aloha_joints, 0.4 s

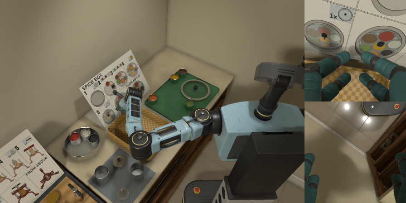R joints 0 111 23 128 120 -94 -47, 333 -297 1079, 0 0 -100, 0 100 0, 112, tips 19 -66 131, 19 66 131, -19 66 131, -19 -66 131. L joints 90 120 -95 117 -115 62 -21, 346 609 944, 39 36 -85, 86 -46 20, 14, tips 19 15 131, 19 -15 131, -19 -14 131, -19 14 131. Torso joints 670. Base. Camera -553 445 1986, 67 0 -74, -1 -100 0
[1.573, 2.093, -1.659, 2.048, -2.010, 1.079, -0.363, 0.13, 0.019, 0.015, 0.131, 0.019, -0.015, 0.131, -0.019, -0.014, 0.131, -0.019, 0.014, 0.131, 0.005, 1.938, 0.393, 2.239, 2.103, -1.633, -0.812, 1.00, 0.019, -0.066, 0.131, 0.019, 0.066, 0.131, -0.019, 0.066, 0.131, -0.019, -0.066, 0.131, 0.670, 0.000, 0.000, 0.000]

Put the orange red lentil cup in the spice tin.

[1.567, 1.857, -1.663, 2.094, -2.052, 1.109, -0.264, 0.13, 0.019, 0.015, 0.131, 0.019, -0.015, 0.131, -0.019, -0.014, 0.131, -0.019, 0.014, 0.131, 0.005, 1.937, 0.392, 2.240, 2.102, -1.632, -0.812, 1.00, 0.019, -0.066, 0.131, 0.019, 0.066, 0.131, -0.019, 0.066, 0.131, -0.019, -0.066, 0.131, 0.670, 0.000, 0.000, 0.000]
